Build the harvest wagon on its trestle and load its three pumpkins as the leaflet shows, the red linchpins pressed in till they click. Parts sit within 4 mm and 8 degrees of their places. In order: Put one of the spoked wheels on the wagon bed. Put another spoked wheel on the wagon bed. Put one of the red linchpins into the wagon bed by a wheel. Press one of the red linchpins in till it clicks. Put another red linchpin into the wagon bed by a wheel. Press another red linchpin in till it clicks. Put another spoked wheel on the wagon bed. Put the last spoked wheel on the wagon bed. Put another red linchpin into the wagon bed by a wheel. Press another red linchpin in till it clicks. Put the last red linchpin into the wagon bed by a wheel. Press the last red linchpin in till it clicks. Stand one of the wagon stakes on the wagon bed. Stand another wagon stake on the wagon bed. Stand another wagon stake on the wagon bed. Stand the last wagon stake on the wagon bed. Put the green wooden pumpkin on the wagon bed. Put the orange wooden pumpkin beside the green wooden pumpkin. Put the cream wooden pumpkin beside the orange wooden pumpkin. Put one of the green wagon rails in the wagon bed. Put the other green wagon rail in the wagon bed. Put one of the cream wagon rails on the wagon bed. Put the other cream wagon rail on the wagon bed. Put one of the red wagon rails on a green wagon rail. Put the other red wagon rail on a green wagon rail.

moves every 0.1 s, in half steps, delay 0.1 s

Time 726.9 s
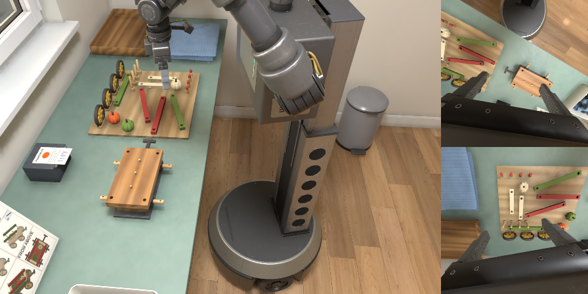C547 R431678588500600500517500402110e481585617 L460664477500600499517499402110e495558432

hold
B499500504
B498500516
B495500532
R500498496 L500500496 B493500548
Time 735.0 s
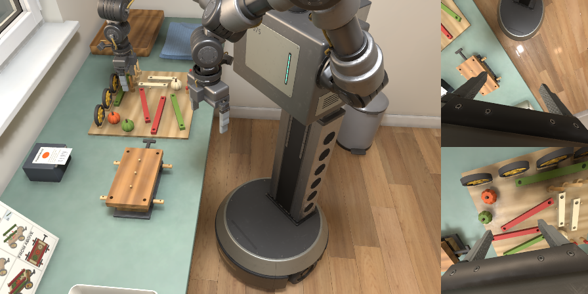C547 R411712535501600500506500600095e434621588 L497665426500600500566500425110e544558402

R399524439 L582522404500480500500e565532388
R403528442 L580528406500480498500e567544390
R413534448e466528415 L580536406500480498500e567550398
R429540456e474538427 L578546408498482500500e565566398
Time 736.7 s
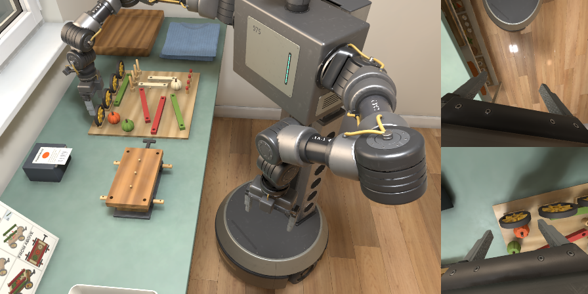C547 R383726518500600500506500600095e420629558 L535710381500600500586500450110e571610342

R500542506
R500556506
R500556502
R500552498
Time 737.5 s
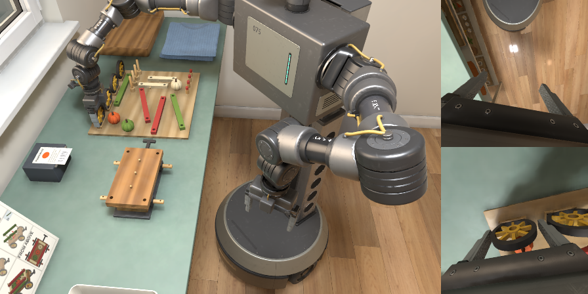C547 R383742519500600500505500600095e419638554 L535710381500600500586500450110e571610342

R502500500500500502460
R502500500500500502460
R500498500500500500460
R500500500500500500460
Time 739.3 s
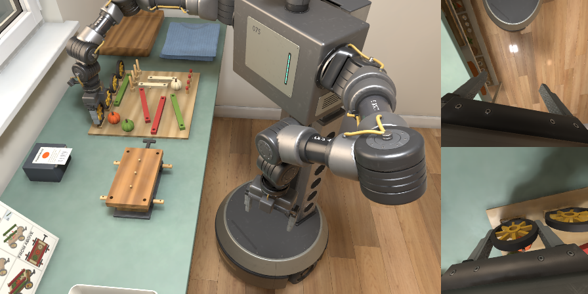C547 R383737518499600500505500600083e420635556 L535710381500600500586500450110e571610342

R561410450e504448504
R580428438502502498500e502454492
R594448426e499466476
R600462422e495480464
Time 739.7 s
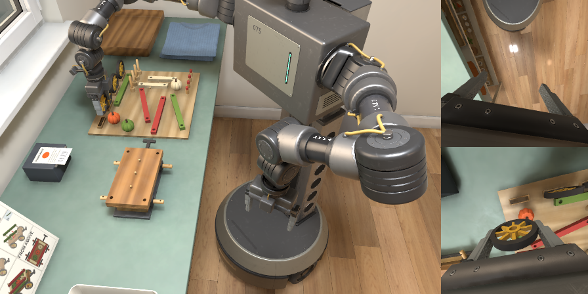C547 R394720510499600500506500600083e421625558 L536709381500600500586500450110e571610342

R602474421e493482450
R602484419e492486440
R604492419e494490424
R606494417500502498500
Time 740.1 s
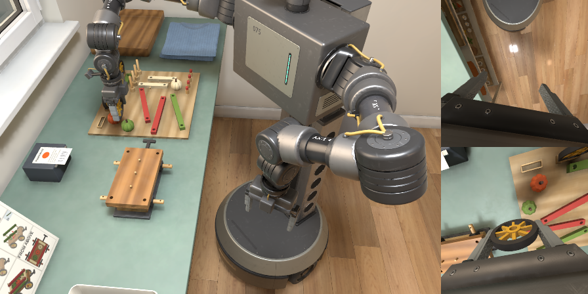C547 R414714494499600500506500600083e420621549 L536710381500600500586500450110e571610342

R606500419
R604500419
R604502419498500498500
R604504419e519500384
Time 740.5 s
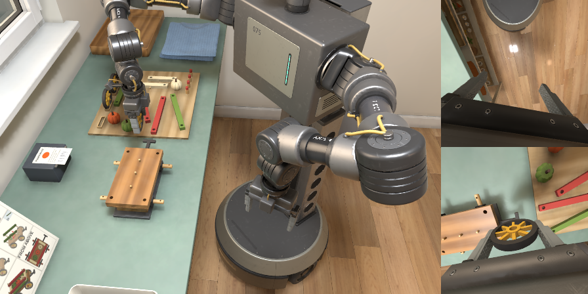C547 R435713477499600501507499600083e419621530 L536710381500600500586500450110e572610342

R604508421e527500381
R602512421500502498500e539488375
R592520428e545496385
R580528438e542508401
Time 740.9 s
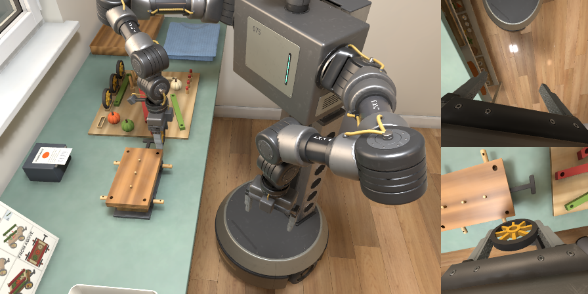C547 R456715460500600500508500600083e425620505 L536710381500600500586500450110e571610342

R551536461e528528437
R522536483
R504526498
R500510502
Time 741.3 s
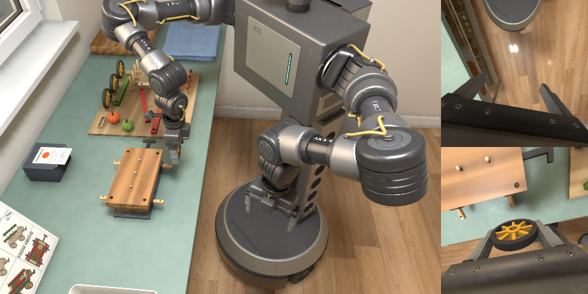C547 R468722451501600501508499600083e431624490 L536710380500600500586500450110e571610342

hold
hold
hold
R490522502500498502500
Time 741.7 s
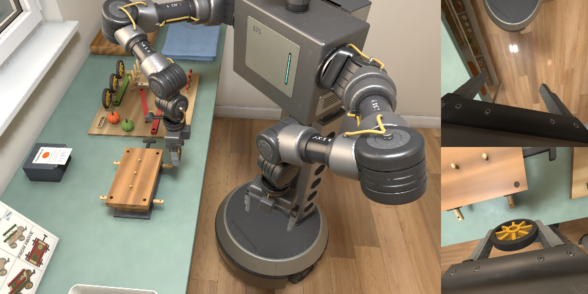C547 R468723451501600500508500600083e431625490 L536710381500600500586500450110e571610342

R482546504
R484570504
R490580502
R496574502
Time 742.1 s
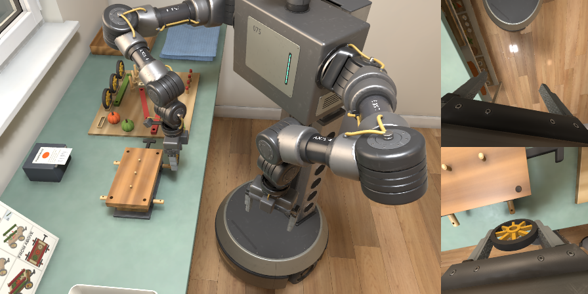C547 R465731452500600500507500600083e430632490 L536710381500600500586500450110e571610342

R500554500
R500528500
hold
hold
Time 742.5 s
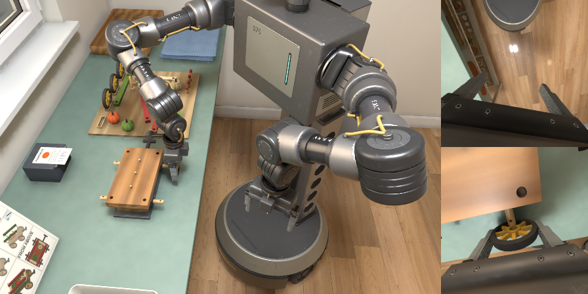C547 R465743452500600500507500600083e430642490 L536710381500600500586500450110e571610342

hold
R494500500
R488500500500498500500
R484500502
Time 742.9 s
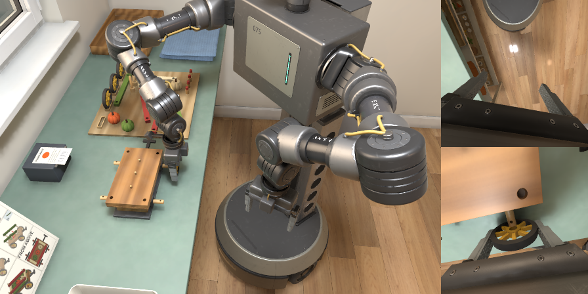C547 R464743452500600500507500600083e430642490 L536710381500600500586500450110e571610342

R484498502
hold
R496500500
hold
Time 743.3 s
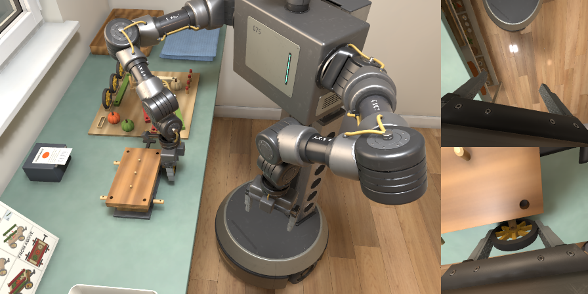C547 R462743452500600500507500600083e429641492 L536710381500600500586500450110e571610342

hold
R488500502
R474500503
R466498503
R470500503
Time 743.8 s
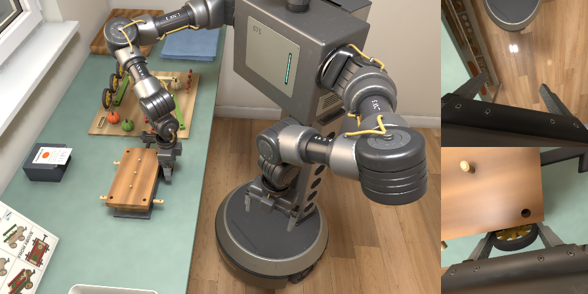C547 R458743452500600500506500600083e429641493 L536710381500600500586500450110e571610342

R480500501
hold
hold
hold
R500500500500500500513
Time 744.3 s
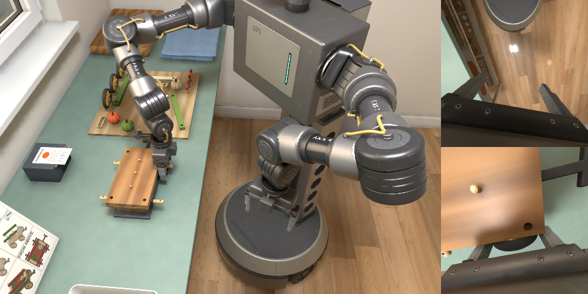C547 R455743452500600500507500600083e427641495 L536710381500600500586500450110e571610342

Re502492494
hold
hold
hold
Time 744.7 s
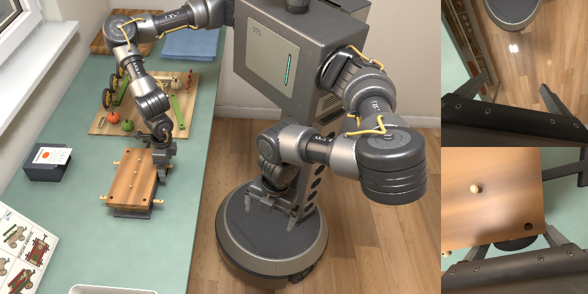C547 R455743452500600500507500600096e428640495 L536710381500600500586500450110e572610342

hold
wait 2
R500476500
R500452502
R500434502
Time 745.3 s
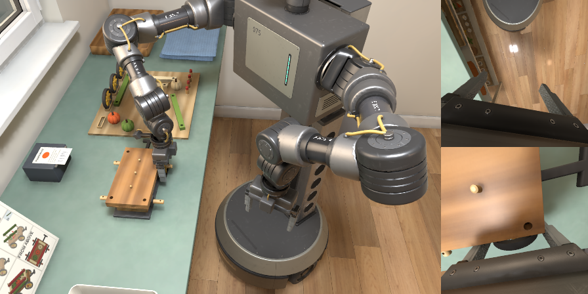C547 R455742453500600500507500600096e428639495 L535710381500600500586500450110e572610342

R496432508
R475430531
R452436561500500500500
R434452584
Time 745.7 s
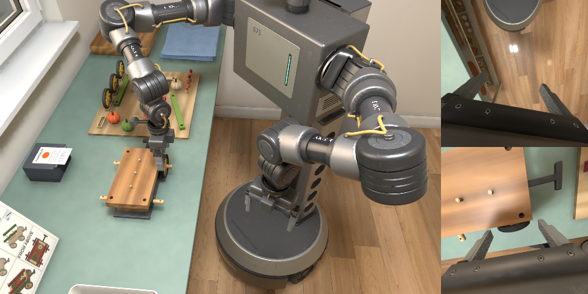C547 R453728455500600500507500600096e426628500 L536710381500600500586500450110e572610342

R424466598e471466619
R421478604e479474622
R421482604
R421488604
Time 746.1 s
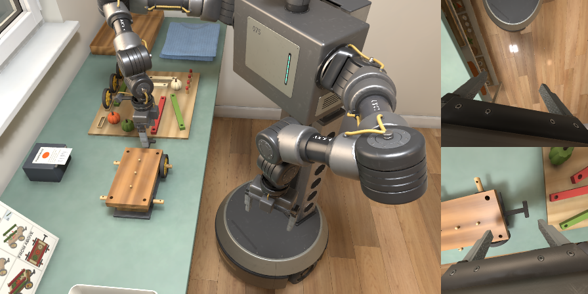C547 R438720474500600499507501600096e420621524 L535709381500600500586500450110e572610342

R419490604
R419494604e509496614
R419494606
R419496604
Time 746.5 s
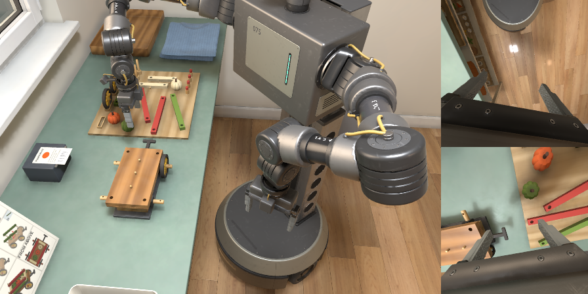C547 R422718495500600499506501600096e420620549 L536710381500600500586500450110e572610342

R419498604
R419500604500498502500
R419502604
R419504604
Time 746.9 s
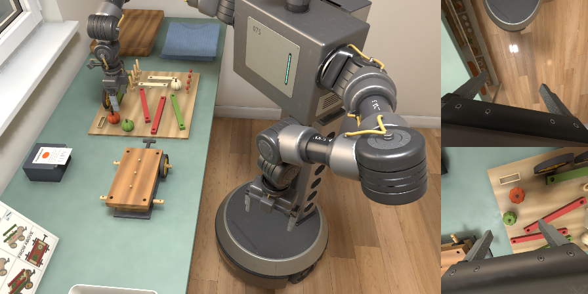C547 R406717517500600499506501600096e425622569 L536710381500600500586500450110e572610342

R419508602
R428516594
R438526580502500500500
R459534551
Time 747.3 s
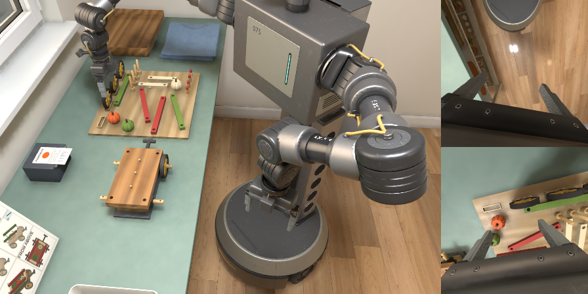C547 R390719538500600499506501600096e428626579 L536710381500600500586500450110e572610342

R479536523e496528498
R494524504
R500510500
hold
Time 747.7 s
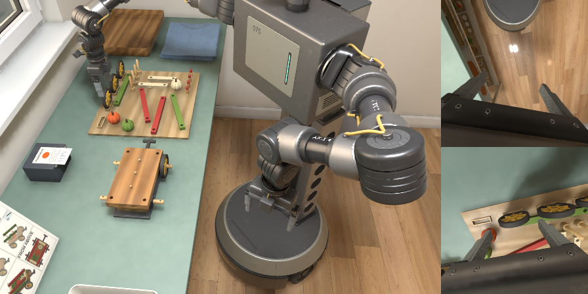C547 R384726545500600500505500600096e428630579 L535709381500600500586500450110e571610342

hold
hold
R498514498
R498530498500502500500
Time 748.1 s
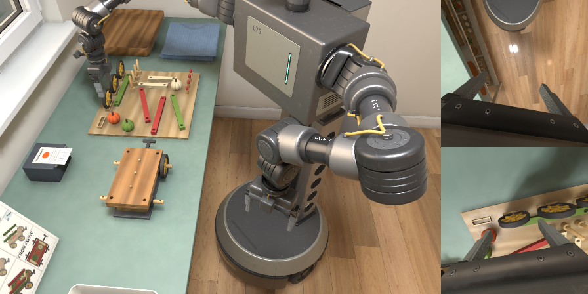C547 R384726545500600500505500600096e428630579 L536710381500600500586500450110e571610342

R500542500
R500544500
R500542500
R500542500
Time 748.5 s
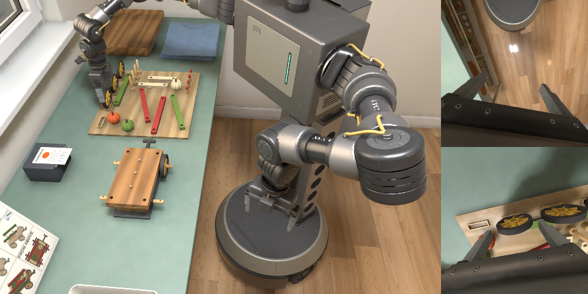C547 R384733545500600500506500600096e427634577 L535710381500600500586500450110e571610342

R502538500
R502532500
R500520500
hold
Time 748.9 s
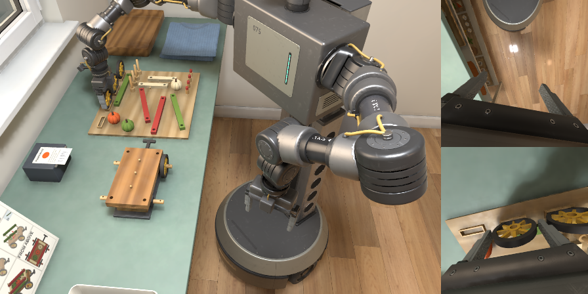C547 R384741545500600500506500600096e426638575 L535710381500600500586500450110e571610342

hold
R500498500500500500460
R500498500500500500460
R500500500500500500460
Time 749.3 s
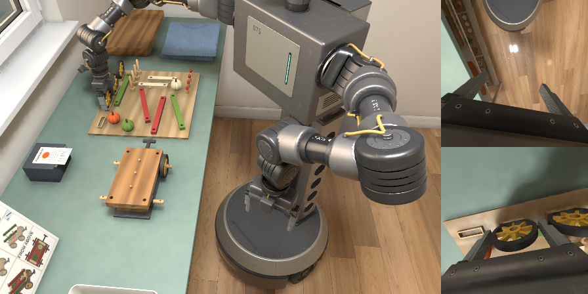C547 R384742545500600500506500600096e426638575 L536710381500600500586500450110e571610342

R500500500500500500460
R500500500500500500490
R500500500500500500490
R500500500500500500490
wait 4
R502474498
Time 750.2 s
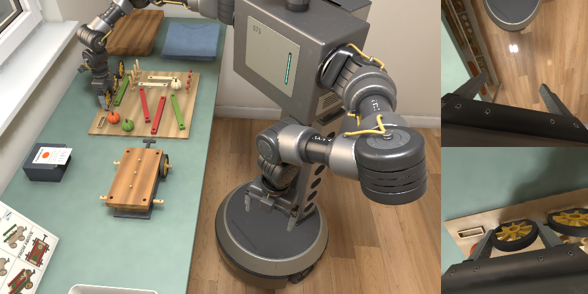C547 R384742545500600500506500600083e426638575 L536710381500600500586500450110e571610342

R506448492
R521428467
R538424439
R552432413
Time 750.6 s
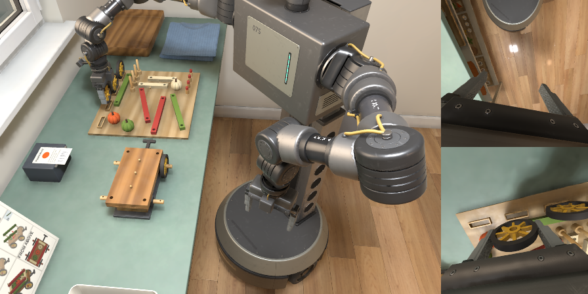C547 R387731540499600499506501600083e427634577 L535709381500600500586500450110e571610342

R561446399
R565460392
R565468390
R567474388e478478425
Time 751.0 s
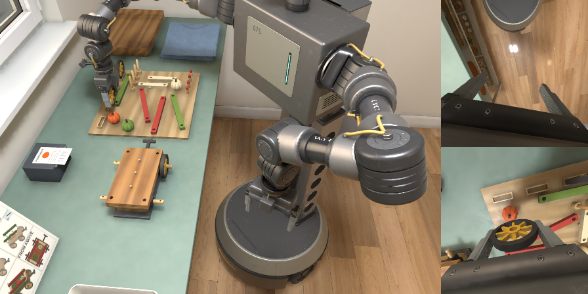C547 R399721520499600500506500600083e425629572 L536710381500600500586500450110e571610342

R569478386
R569480388
R569482386e485470394
R569488390e491470388
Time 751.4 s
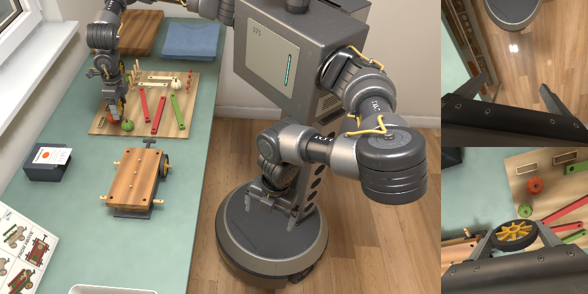C547 R412716497500600500506500600083e420626555 L536709381500600500586500450110e572610342

R569488388500500500500e495480388
R569492390e501494390
R567490388e509494384
R567496388e517498380
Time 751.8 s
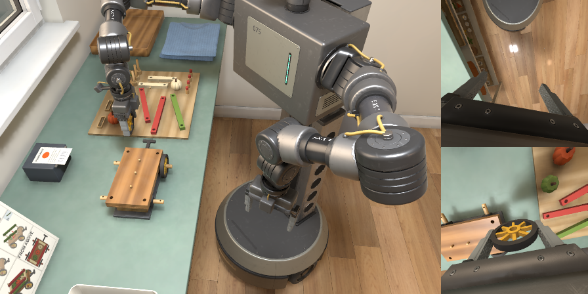C547 R426714474500600500507500600083e419621532 L535710381500600500586500450110e571610342

R567496388e525500381
R569500388e533496383
R569504386e545488379
R567510388e553494381
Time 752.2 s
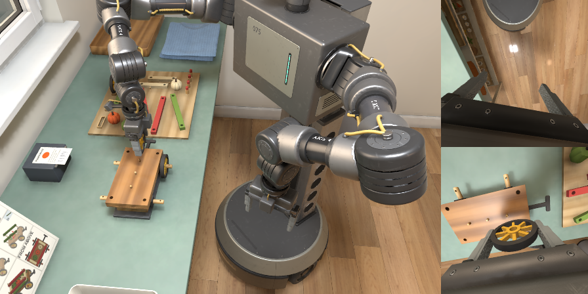C547 R440714451500600501507499600083e424621507 L535710381500600500586500450110e571610342

R567516390498502500500e557508389
R567526392
R563540396
R554560407
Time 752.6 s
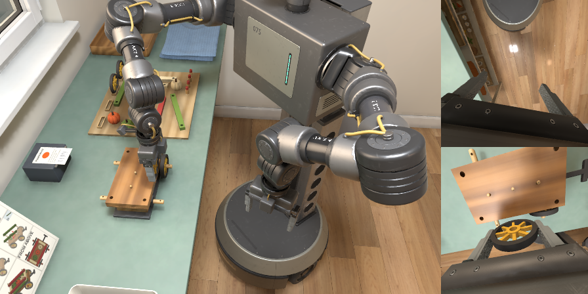C547 R453718428500600500508500600083e435622483 L536710381500600500586500450110e571610342

R546578425
R527584455
R510580480
R500570498
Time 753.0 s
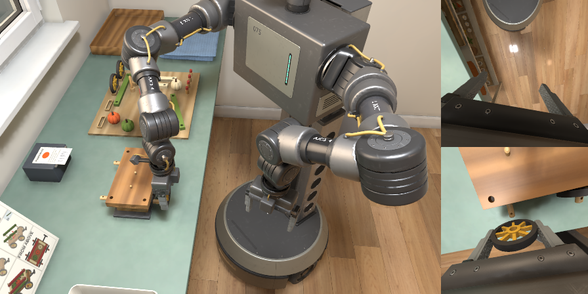C547 R461734414500600500507500600083e448634468 L536710380500600500586500450110e571610342

R498554502
R498530502
hold
hold
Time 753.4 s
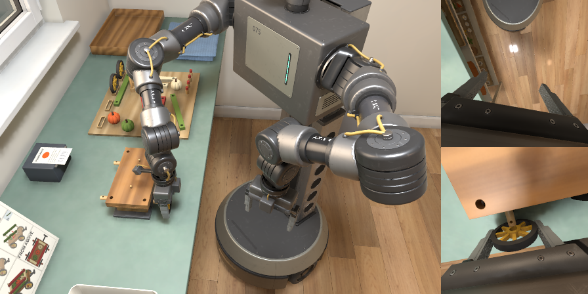C547 R461743414500600500507500600083e449643466 L535710381500600500586500450110e572610342

hold
hold
R492500502
R488500502
R484500502
